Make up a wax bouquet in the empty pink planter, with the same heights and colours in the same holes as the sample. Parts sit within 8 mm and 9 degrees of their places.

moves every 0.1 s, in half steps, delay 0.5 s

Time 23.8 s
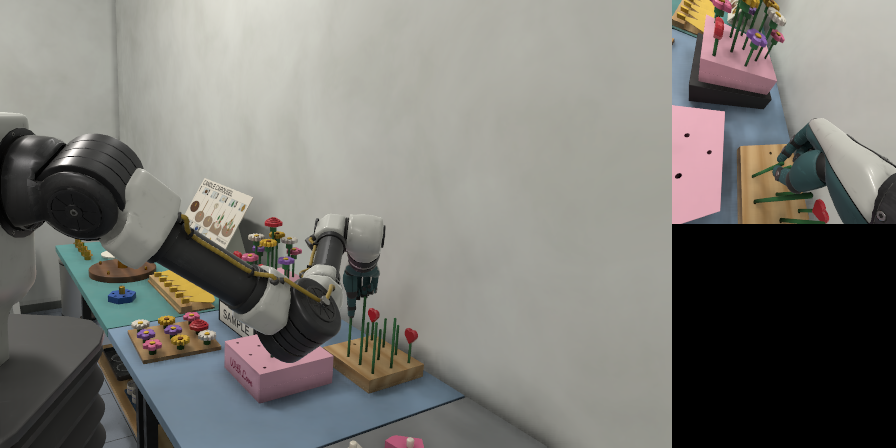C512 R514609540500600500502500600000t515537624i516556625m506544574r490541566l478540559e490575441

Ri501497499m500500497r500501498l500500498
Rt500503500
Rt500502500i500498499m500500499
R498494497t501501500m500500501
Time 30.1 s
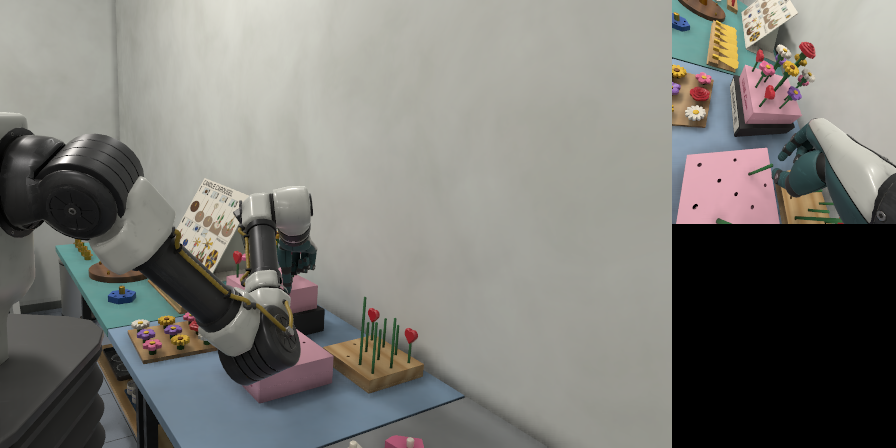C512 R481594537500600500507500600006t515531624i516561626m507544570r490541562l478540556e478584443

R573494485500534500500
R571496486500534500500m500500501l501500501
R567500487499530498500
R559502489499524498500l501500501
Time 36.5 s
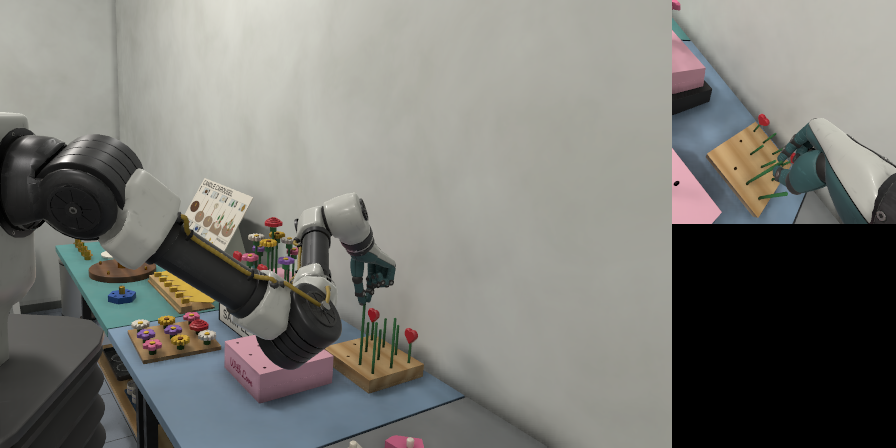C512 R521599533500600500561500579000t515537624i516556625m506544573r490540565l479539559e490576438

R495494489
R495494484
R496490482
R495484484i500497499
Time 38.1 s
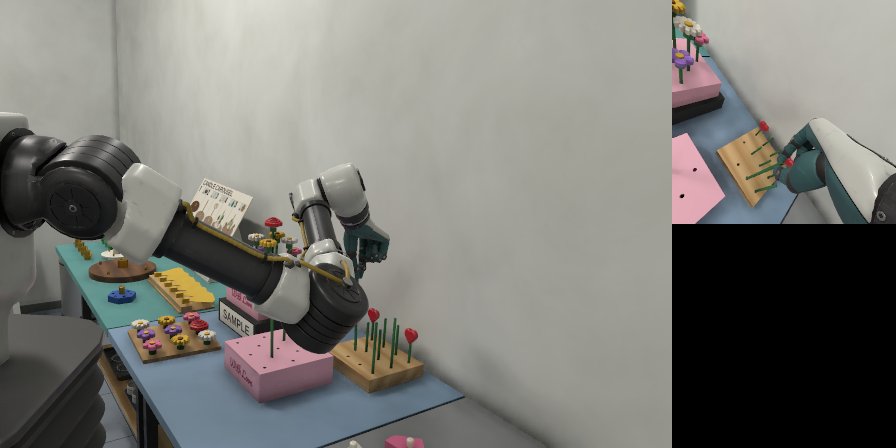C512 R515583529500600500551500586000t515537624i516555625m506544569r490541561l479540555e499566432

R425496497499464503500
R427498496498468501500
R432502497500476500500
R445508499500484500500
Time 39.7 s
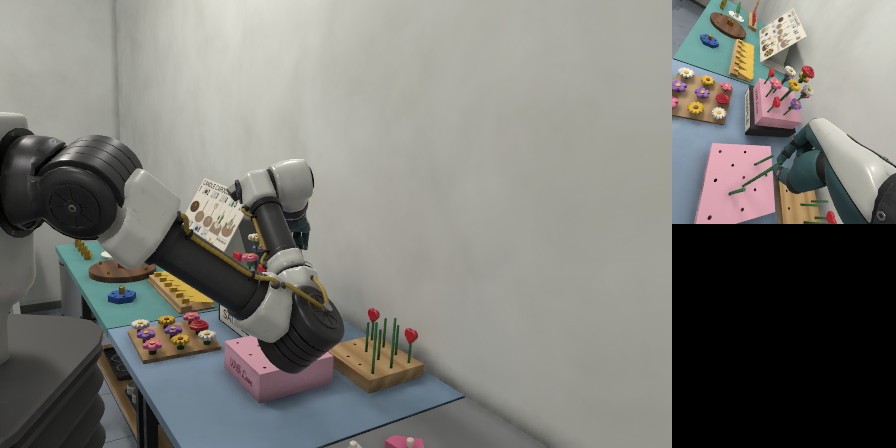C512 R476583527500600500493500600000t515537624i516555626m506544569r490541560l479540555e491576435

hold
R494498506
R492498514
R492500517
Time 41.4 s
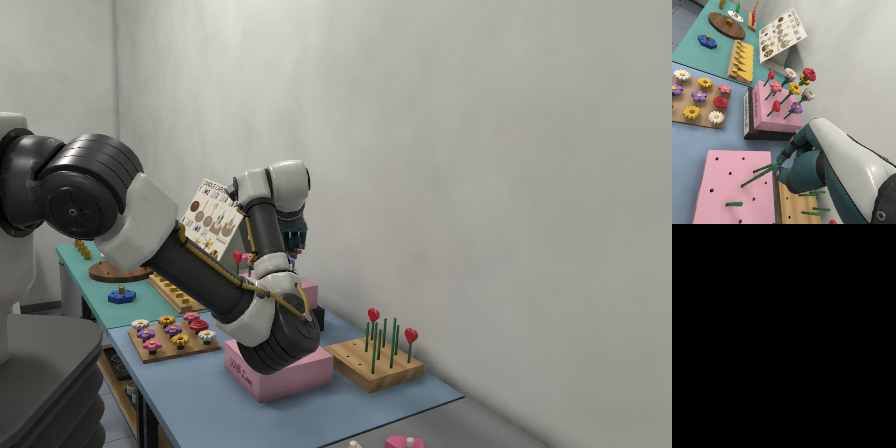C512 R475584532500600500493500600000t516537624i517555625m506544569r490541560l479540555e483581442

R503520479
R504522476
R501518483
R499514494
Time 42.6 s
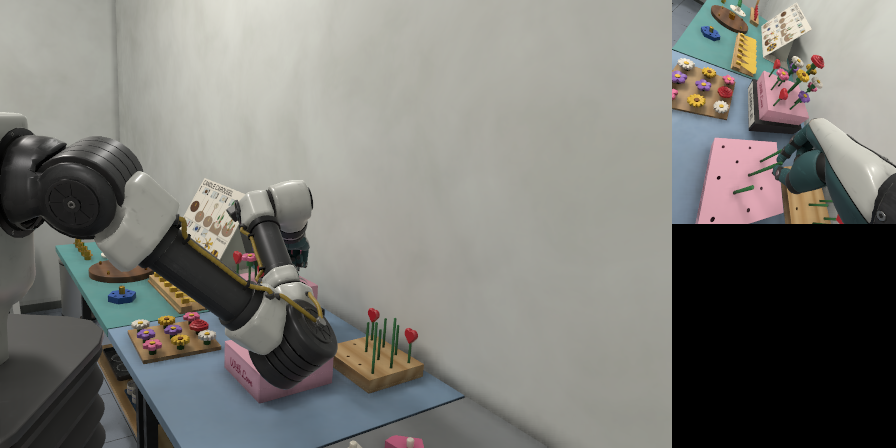C512 R476592527500600500493500600000t516537624i517555625m506544569r490541560l479540555e489580432

R528484504t500494500i499507500m500500502r500500502l500500502
R552500508500502500500t500497500l500499503
R573510511500504500500m500500502r499500503
R587516515500506500500m500500502l500499502
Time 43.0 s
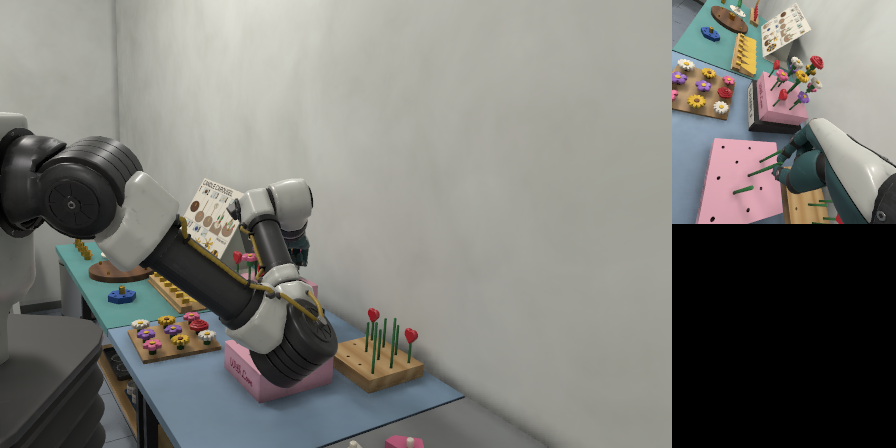C512 R476590527500600500493500600000t515536624i517555626m506544569r490541560l479540555e490578433

R590520517502506499500m500500502r500500502
R593522518502506499500m500500502r500500502l501500501
R593522518502506499500m500500502
R592524516502506499500r500499501
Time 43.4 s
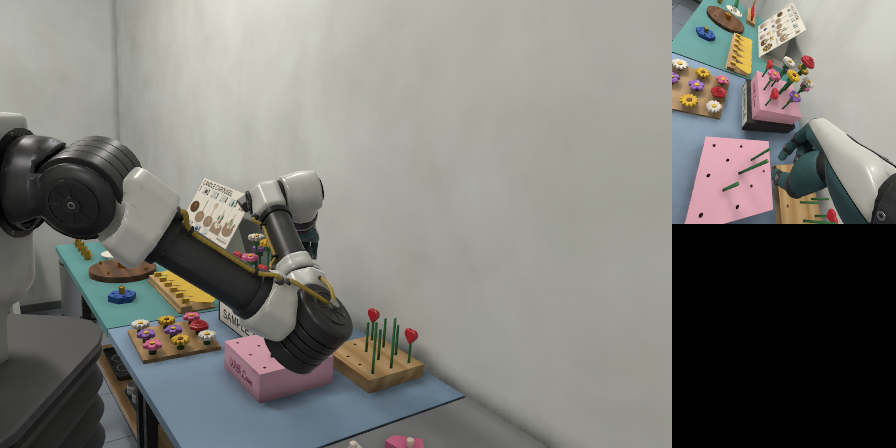C512 R485589528500600500494500600007t515531624i516562625m506544570r490541562l478540557e497570430

R591526514500506500500r500499501
R584524514
R568522512501504497500
R545518508
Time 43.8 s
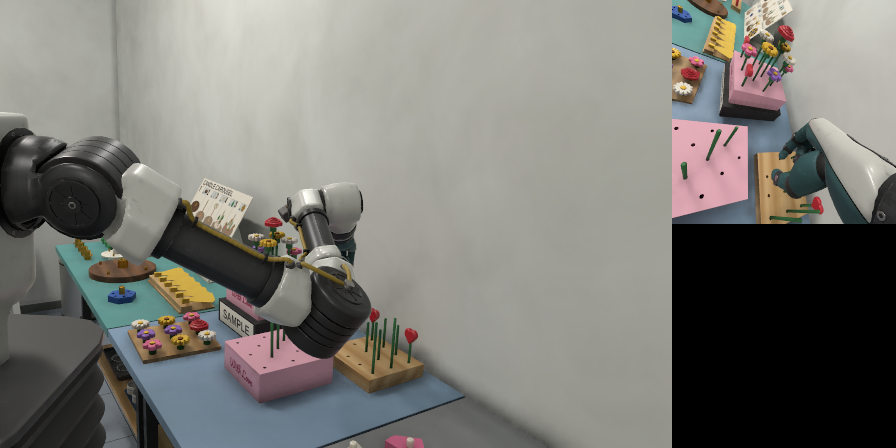C512 R503593531500600500498500600007t516531624i516563625m506544572r490541565l478539559e499566430

R525512503
R509504499
hold
hold
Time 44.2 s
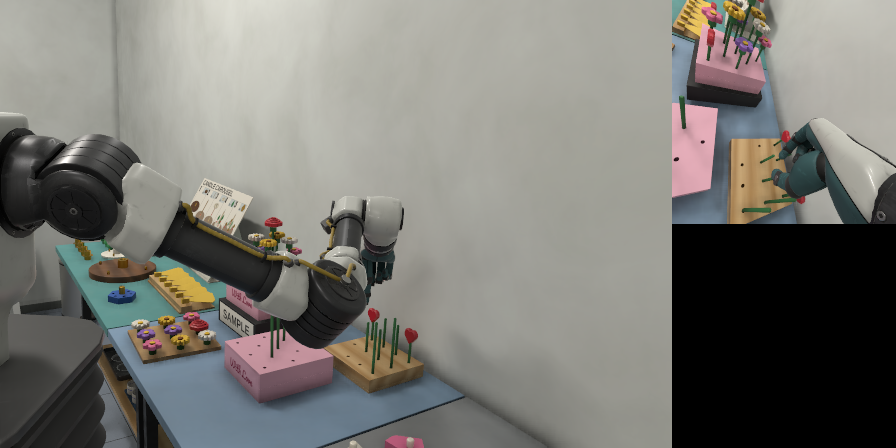C512 R523599535499600500501500600007t516531624i516563626m506544574r490540566l479539559e497566437

R499496498
hold
hold
hold
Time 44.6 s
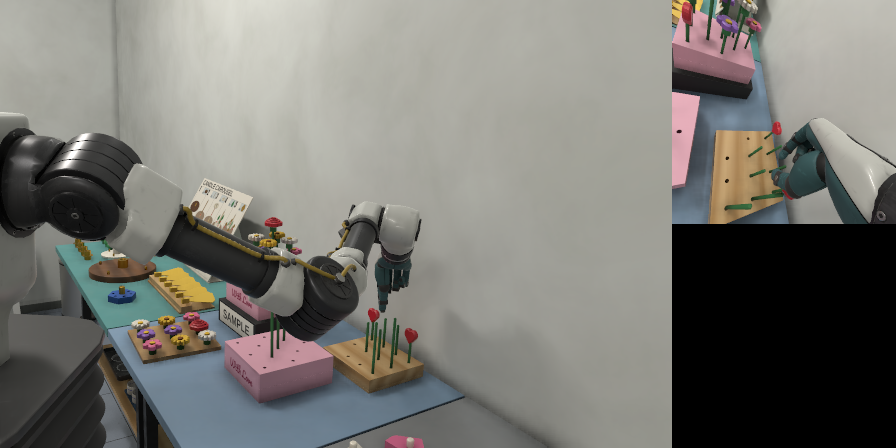C512 R530603536500600500503500600007t516531624i516563626m506544574r490540566l479539559e495566441

hold
hold
R497494495
hold
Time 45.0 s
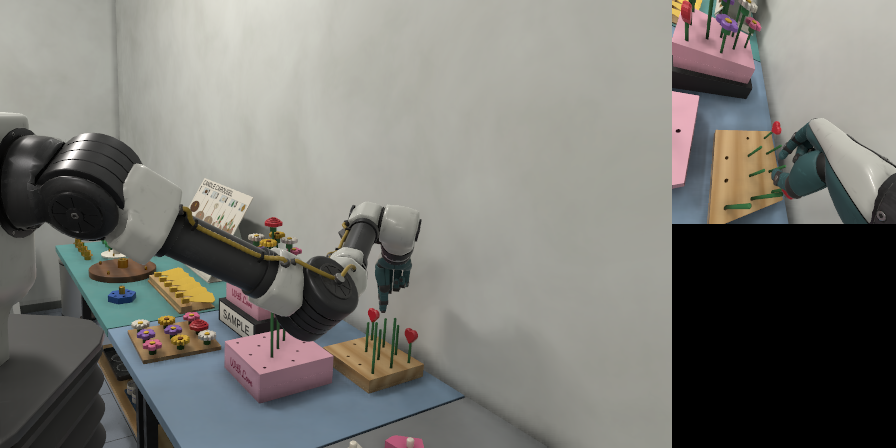C512 R531603536500600500503500600007t516531624i516563626m506544574r490540566l479539559e495566442

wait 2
R496508498
R498522497
R498536497
R498544497
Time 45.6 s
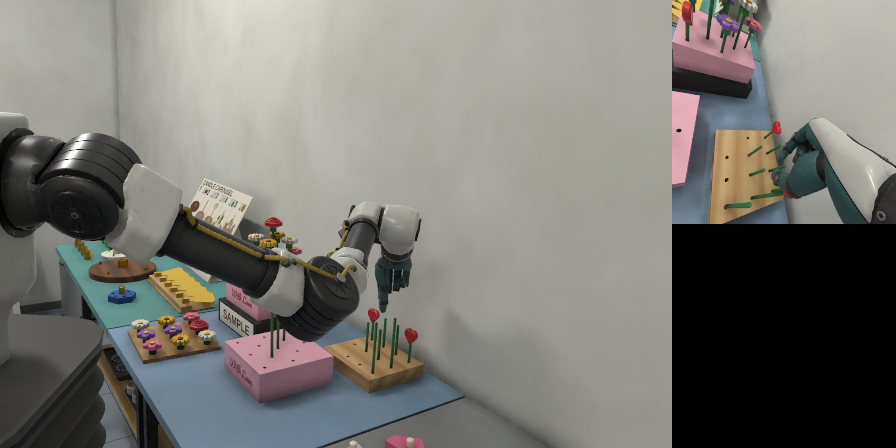C512 R530603536500600500503500600007t516531624i516563626m506544574r490540566l479539559e496566441

R496544498
R499536498t499504500i500495500
R499526498
R496518498i501494500
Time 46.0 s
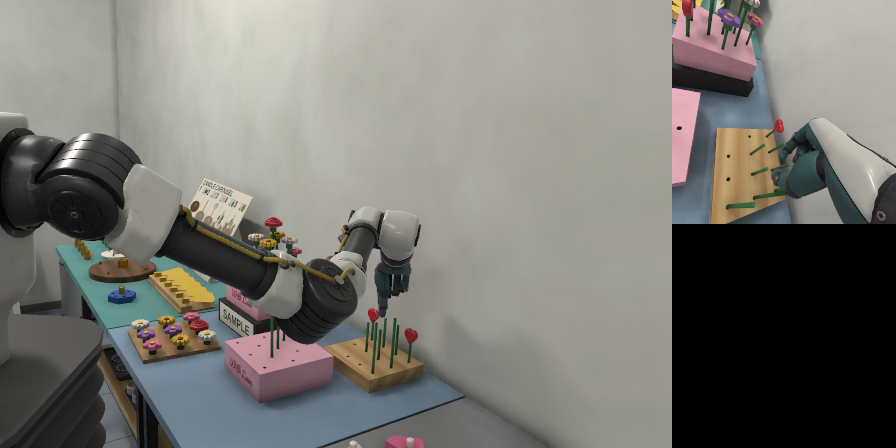C512 R530606536500600500503500600007t516531624i516563626m506544574r490540566l479539559e495567441

R496508498t500503501i500497500
Rt500501500i500498499
Rt501504499i501495498m500500498r500500498l500500499
Rt500502500i500499500m500500501r500501500l500500501
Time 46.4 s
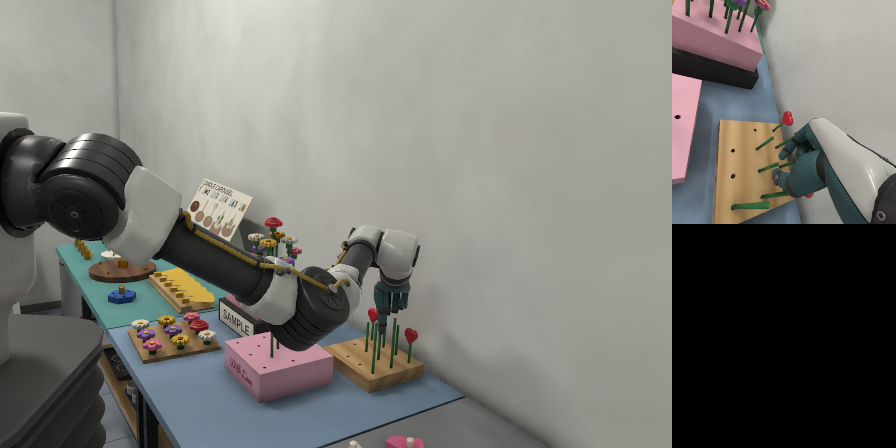C512 R531617536500600500503500600003t515534624i516559626m506544574r490540566l479539559e492571442

Rt500503499i500498500m499500500l500499500
Rt500504499i500497499m500500498r500500498l500500499
Ri501496499r500500497l500500497
Rm500500497
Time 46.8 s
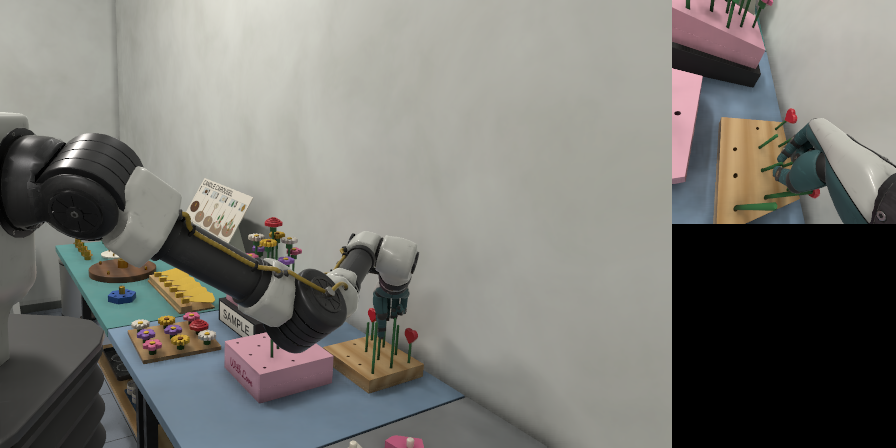C512 R530618536500600500503500600000t515536624i516556625m506544574r490540566l479539559e491571442

R498494497t501504499m500500497r500501498l501501498
R498482497r500501498
R498466497l500501499
R496454498
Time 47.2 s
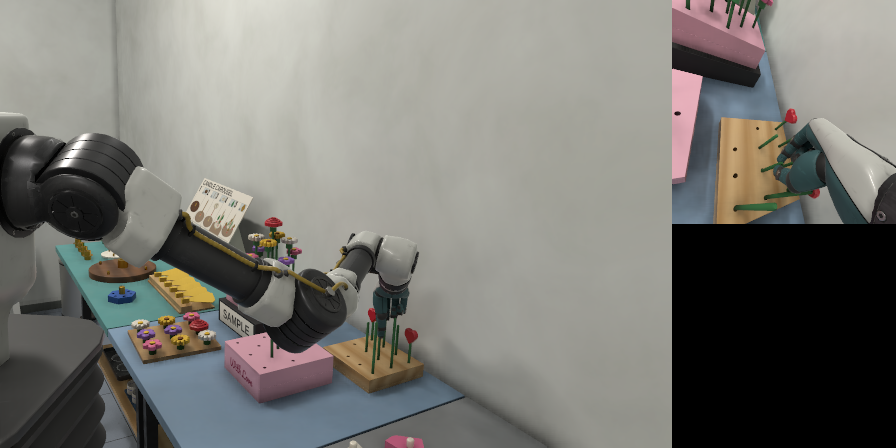C512 R530618536500600500503500600000t515537624i516555625m506544572r490541564l479539558e491571442

R487448498
R463448497500498500500
R435452498500496500500
R409462498500492500500
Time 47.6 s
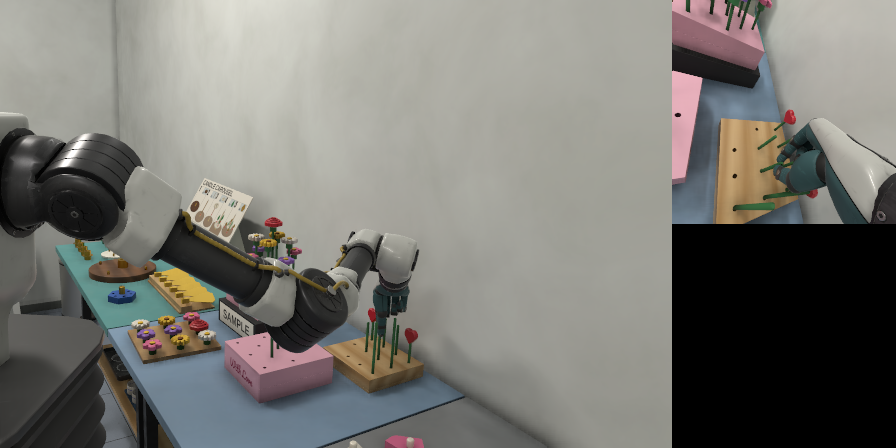C512 R530616536500600500503500600000t515537624i517555625m506544569r490541562l479540556e492571442

R396470499500492500500
R388476498499492503500
R388482498499492503500
R403488499500492500500
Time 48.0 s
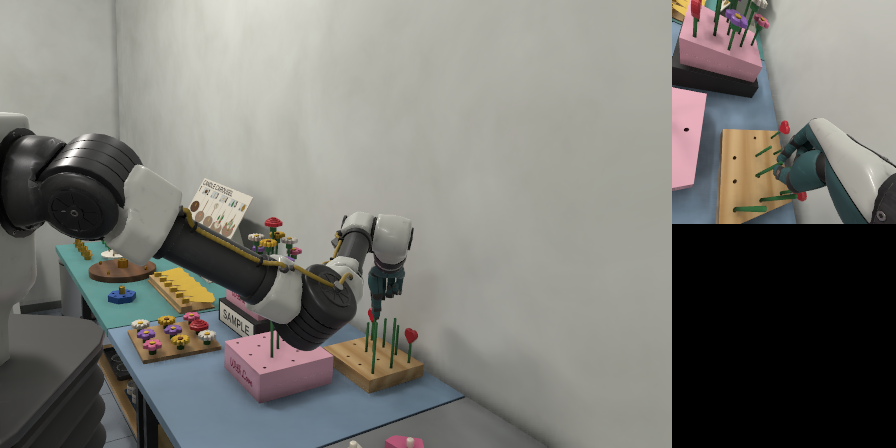C512 R523605536501600500501500600000t515537624i517555625m506544569r490541561l478540555e495569438

R422496499
R451506500
R478514499
R494510499498498501500
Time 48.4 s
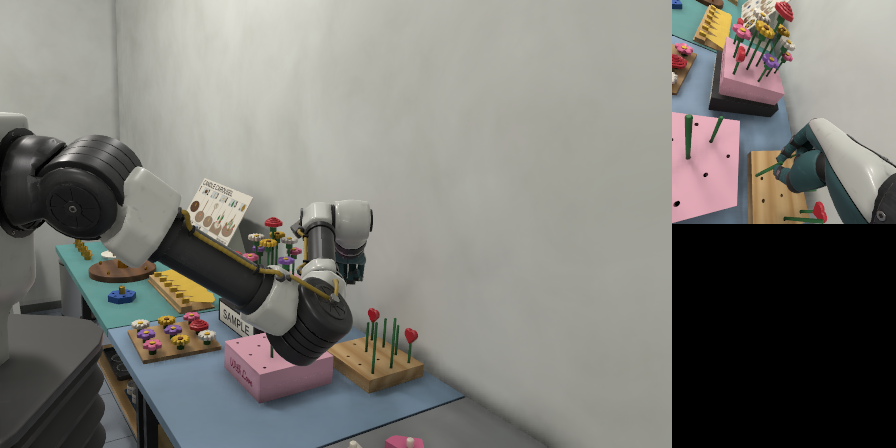C512 R503601536500600500496500600000t515537624i517555625m506544569r490541561l478540555e494572435

R499502498
hold
hold
hold
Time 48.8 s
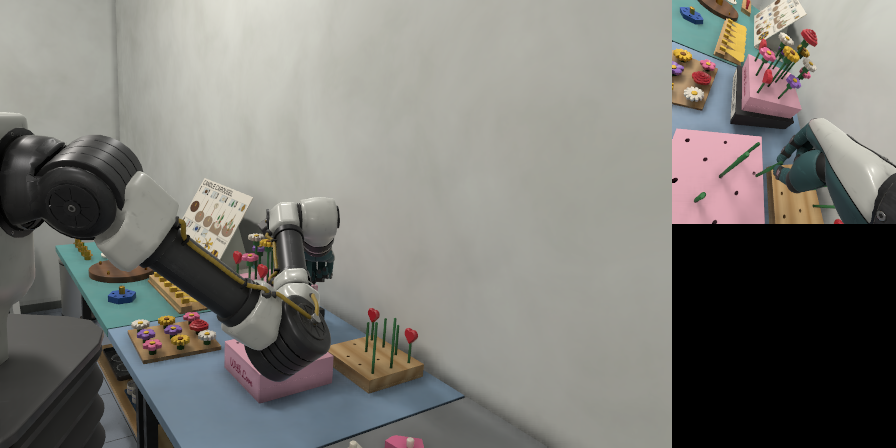C512 R489601536500600500493500600000t515537624i517555625m506544569r490541561l478540555e487580437

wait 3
R499500506
R498502508
R497502507
R498500504
R498498501
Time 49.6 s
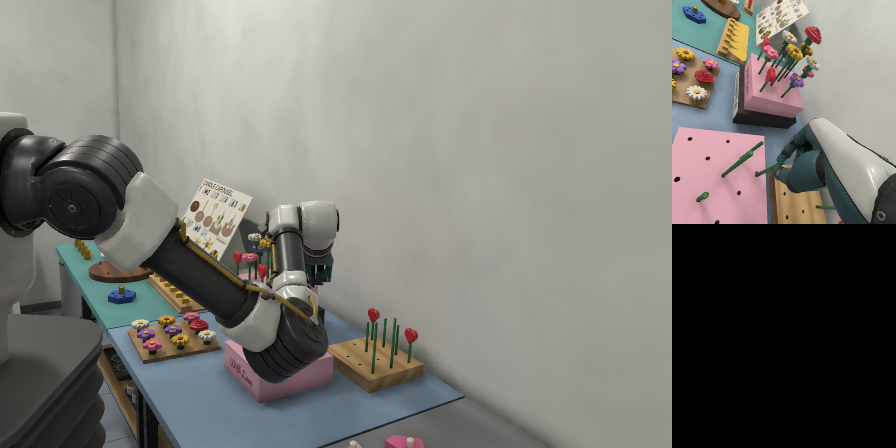C512 R489602536500600500493500600000t515537624i517555625m506544569r490541561l478540555e486581437

hold
hold
R499502498
R499508498
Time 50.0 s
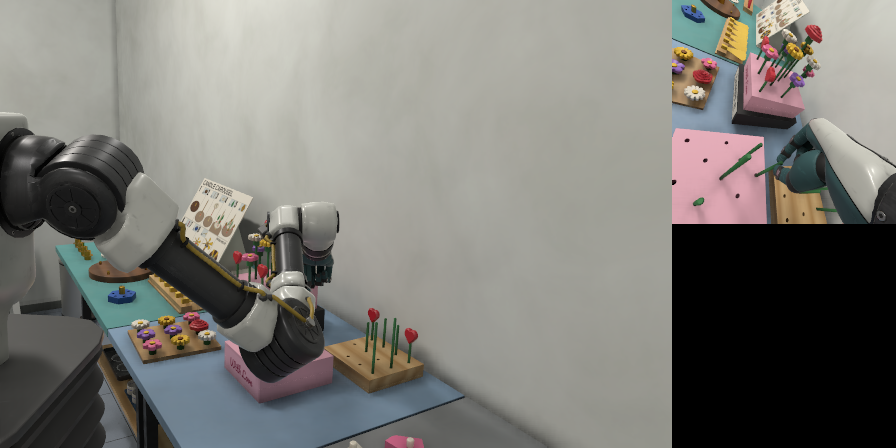C512 R489603537500600499493501600000t515537624i517555625m506544569r490541561l478540555e484582439

R498514497
R499516494
R499520491
R498522489
R497520492
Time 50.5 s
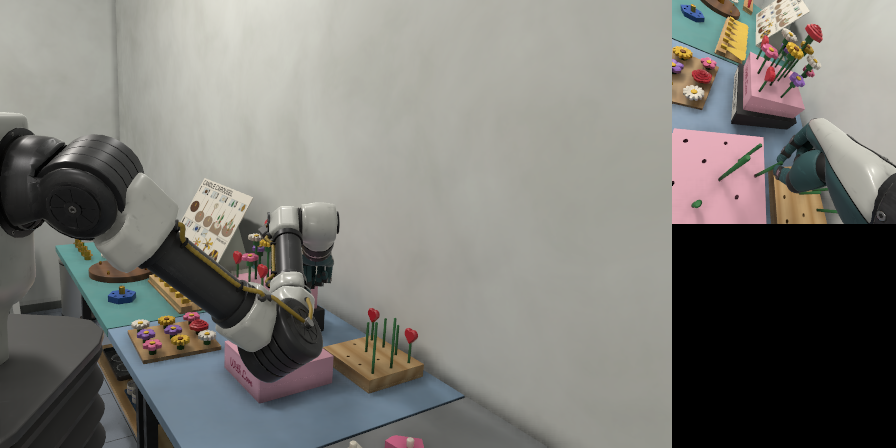C512 R489604538500600500493500600000t515537624i517555625m506544569r490541561l478540555e484582439

R498514497
R497506499
hold
hold
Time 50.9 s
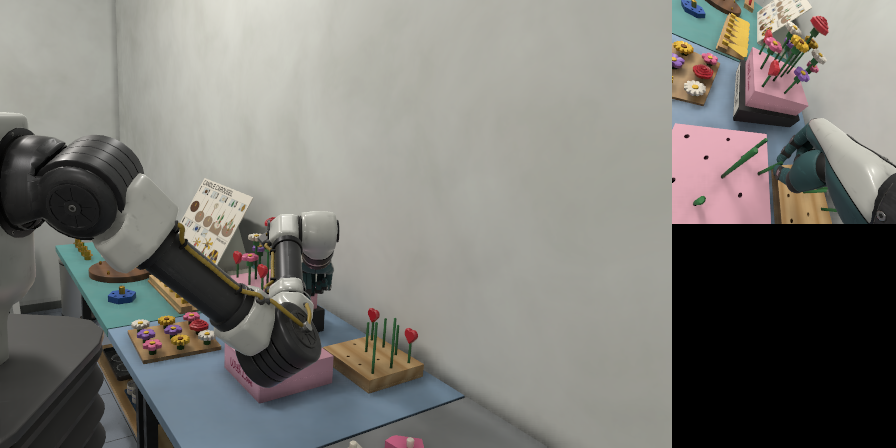C512 R489608537500600499493501600000t515537624i517555625m506544569r490541561l478540555e483583437

R499496498
Rt501502500i500497499
Rt500501500i500499500
R497492499t500499500i500501500
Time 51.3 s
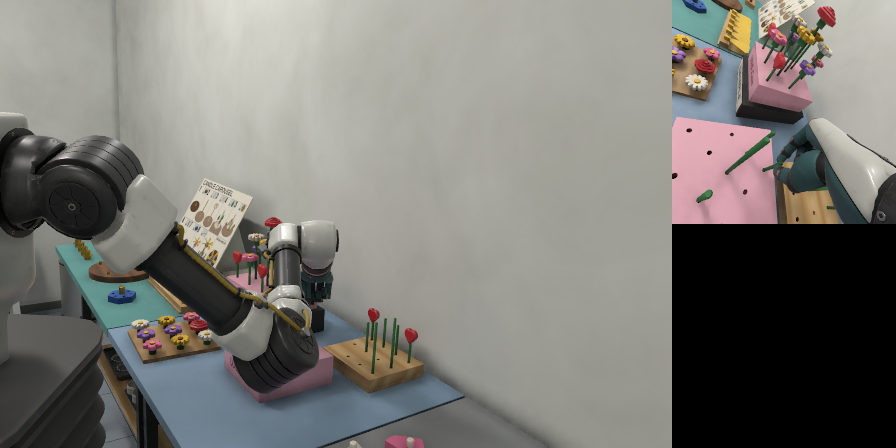C512 R489612536500600500493500600000t515537624i517555625m506544569r490541561l478540555e482584436

R497480499t500497500i500503500
R500470500502500499500t500495500i500505500
R513468502t500494500i499507500m500500502r500500502l500500502
R529472505501496494500t500497500r500499503l500499503
R552476512502490487500i499503500m500500502
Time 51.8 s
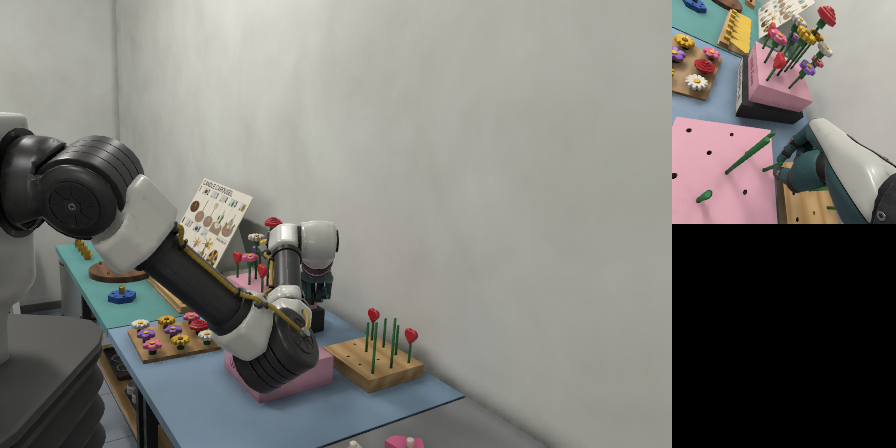C512 R489612536500600500493500600000t515537624i516555625m506544569r490541561l478540555e483584436

R573478519503486482500m500500502r500500502l501499502
R585480520505482478500m500500502r500500502
R588482521504480476500m500500502
R583486519503482479500m500500502
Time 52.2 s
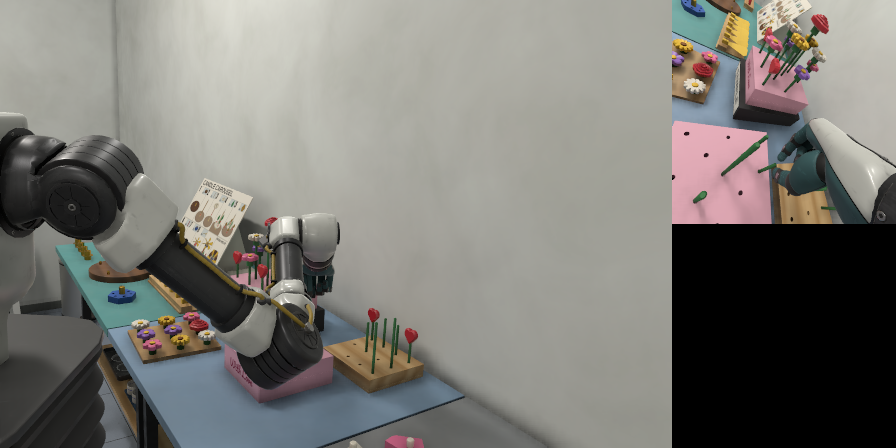C512 R491608536500600500493500600005t515532624i516560625m506544569r490541562l478540556e484582436

R572490517505486481500
R550496512504492488500
R529500505
R513500502501500497500
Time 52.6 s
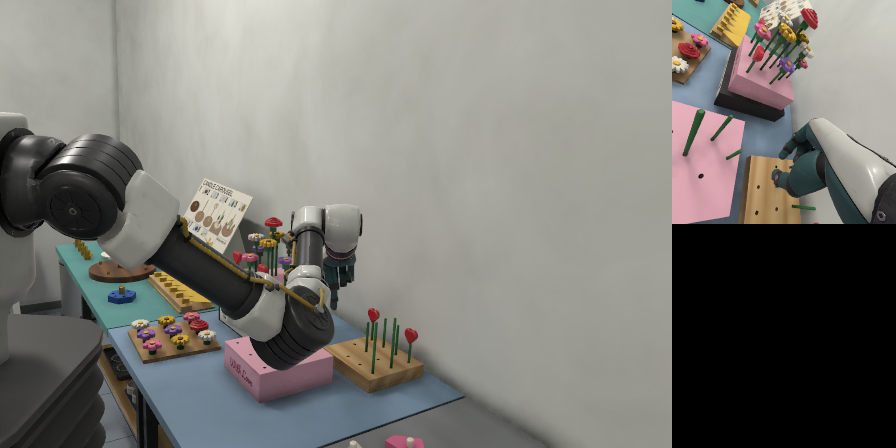C512 R506604540512599503483499598007t515531624i516563625m506544572r490541565l479539559e488576441

hold
hold
hold
R496508498
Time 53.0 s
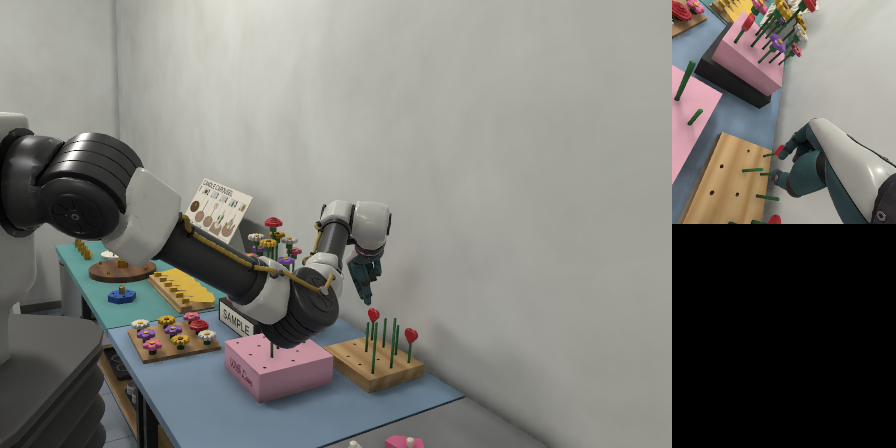C512 R522602545524597507472500596007t515531624i515563625m506544574r490541566l479539559e489572447

R497520499
R497536499
R497546499
R496546498
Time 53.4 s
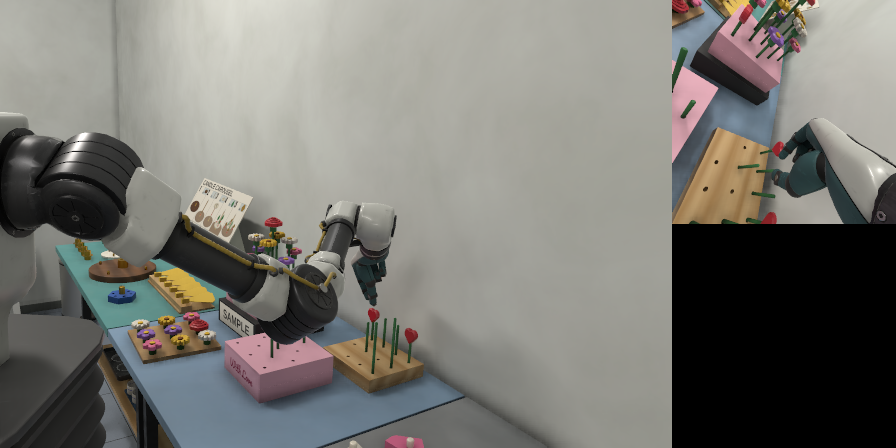C512 R524603545525597507472500596007t515531624i515563625m506544574r490541566l479539559e488571448

R498534497t500505500i500495500
R496526498
R497518499t500505500i500495500
R499508498t500504499i500496499
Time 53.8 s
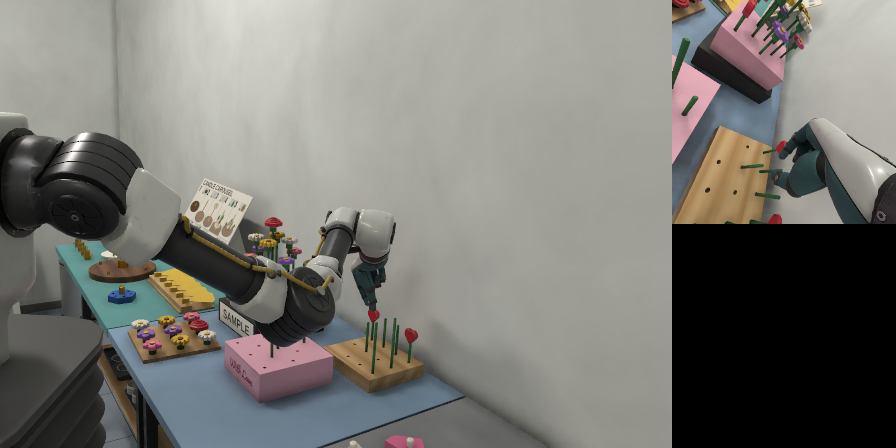C512 R524608545525597507472500596007t515531624i515563625m506544574r490541566l479539559e487573448

Rt501504499i501495499m500500497r500500498l500500498
R498496497t500502499i500498499m499500500r500499500l500500501
Rt500503499i500497499m500500498r500500499l500500499
Rm500500498r500501498l500501498
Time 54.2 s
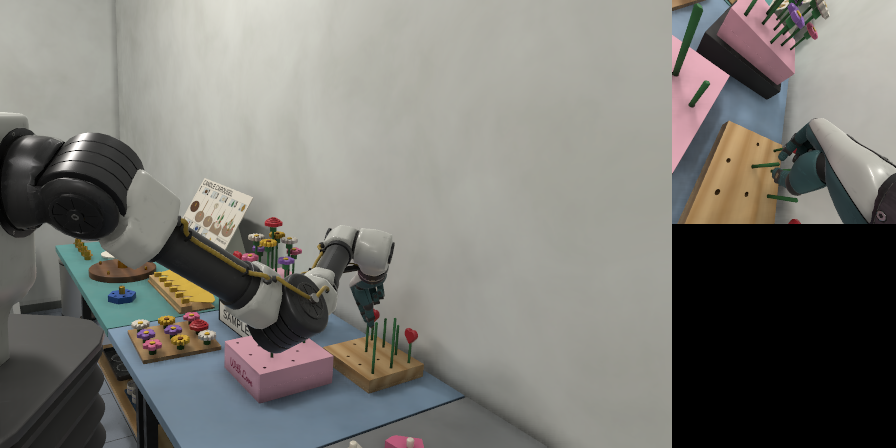C512 R524617545525597507472500596002t515534625i516559626m506544574r490541566l479539559e485575448

Rm500500497r500500497l500500497
Rm500500497r500500497l500501498
Rl500500498
R498494497r500501499
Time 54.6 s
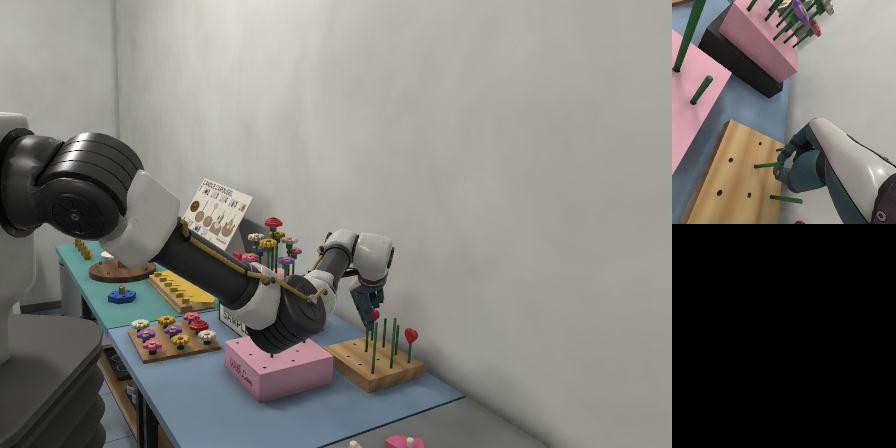C512 R524618545525597507472500596000t515537624i516556625m506544572r490540565l479539558e484576448

R499482498
R497468499
R496456498
R491450496500498500500
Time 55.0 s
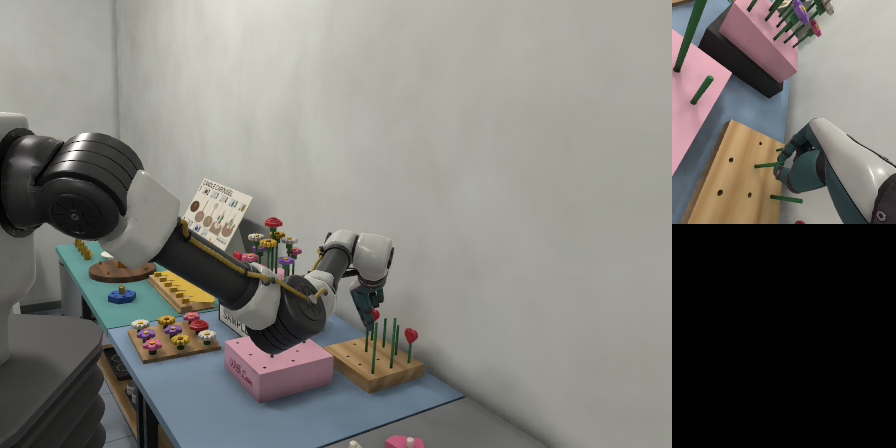C512 R524618545525597507472500596000t515538624i516556625m506544570r490540562l478540556e484576448

R471450499500496500500
R448450504500494500500
R426454513500492500500
R410460523500488500500
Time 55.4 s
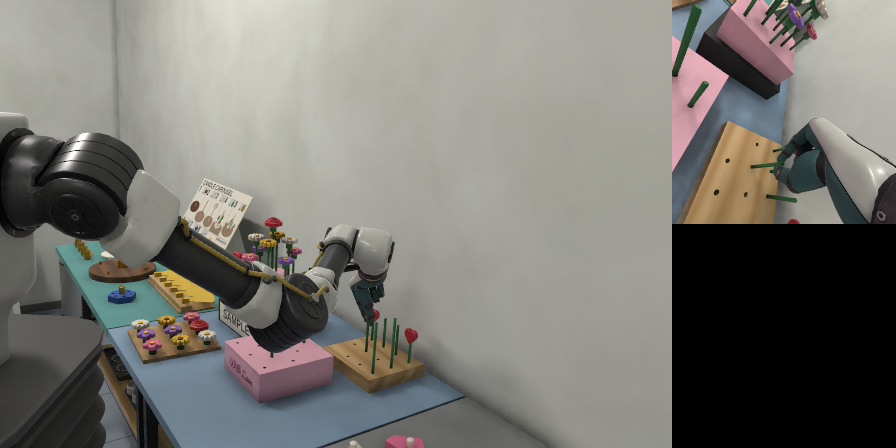C512 R524614545525597507472500596000t515538624i516556625m506544569r490541561l478540555e485575448

R402466532500486500500
R402468535500486500500
R402468528498486501500
R402468513498486501500
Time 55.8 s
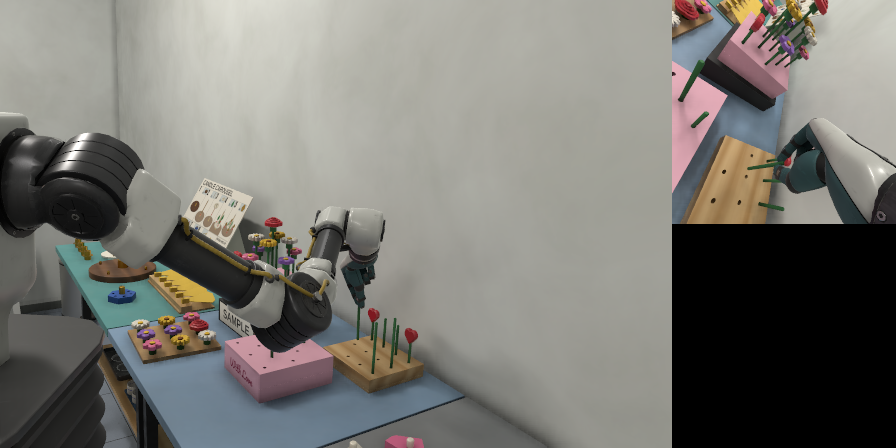C512 R516604546525596508469500595000t515538624i516556625m506544569r490541561l478540555e486574447

R407468490500484500500
R420468465500484500500
R433470438501484502500
R442476418501484502500
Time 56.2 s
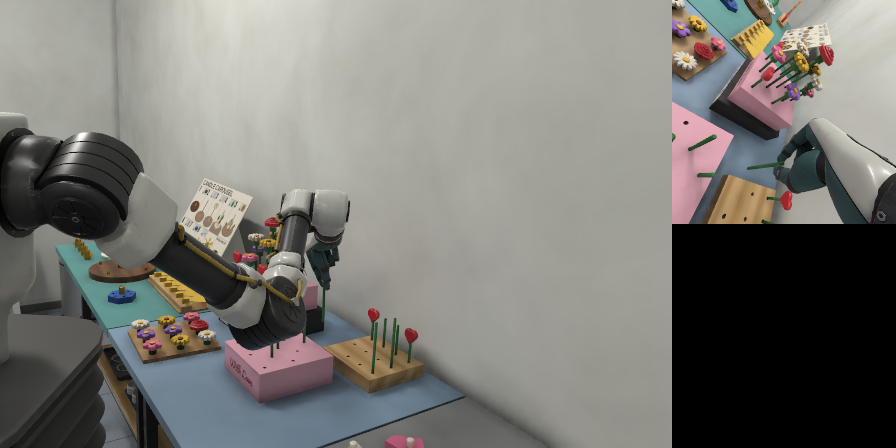C512 R493597554524597511459500591000t515538624i516556625m506544569r490541561l478540555e474579457

R453484405498486501500
R458492401498486501500
R461508407498486501500
R463526414498488501500
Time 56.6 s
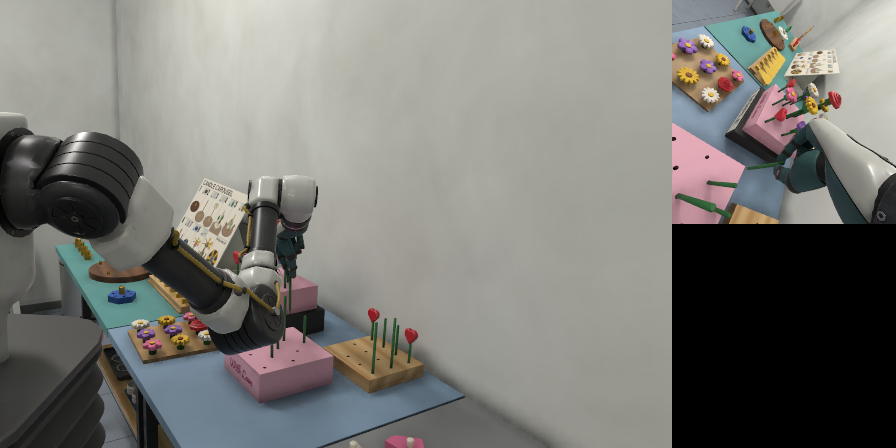C512 R477591550523596513449500586000t515538624i516556625m506544569r490541561l478540555e469582457

R472544435498490501500
R481554458
R490548480498498501500
R494534494
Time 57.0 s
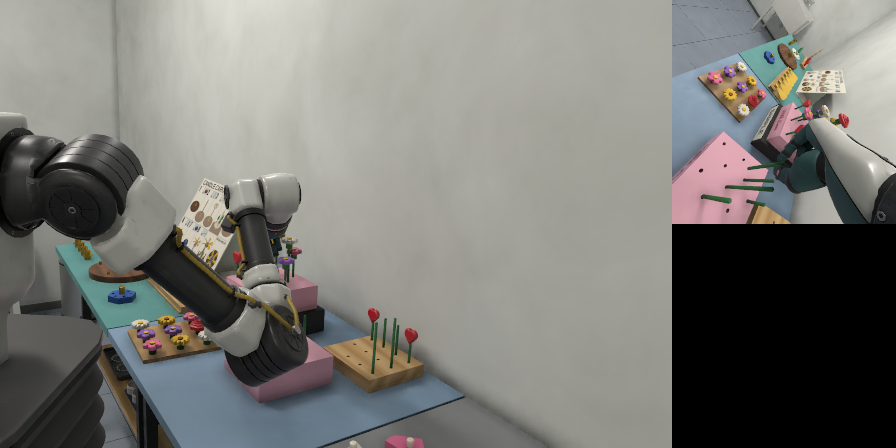C512 R467590528521596516440500580000t515538624i516556625m506544569r490541561l478540555e482584436

R498516501
R498504501
hold
hold
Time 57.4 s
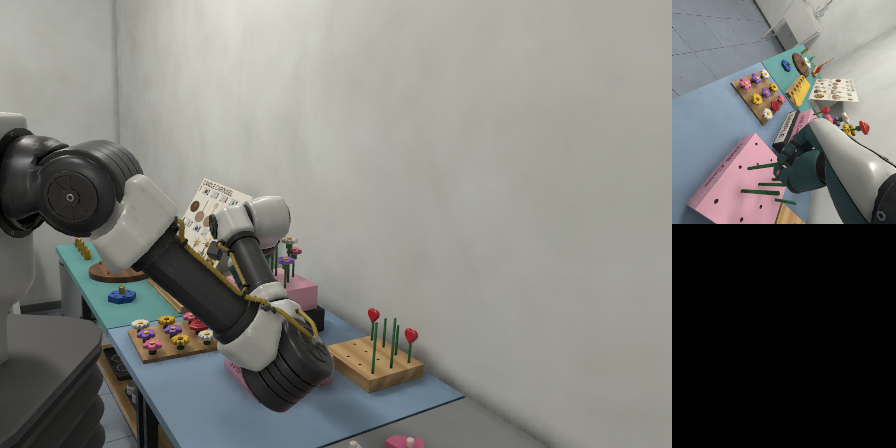C512 R463599518520596517436500577000t515538624i516556625m506544569r490541561l478540555e488583423

R495502503
R494506506
hold
R497498502
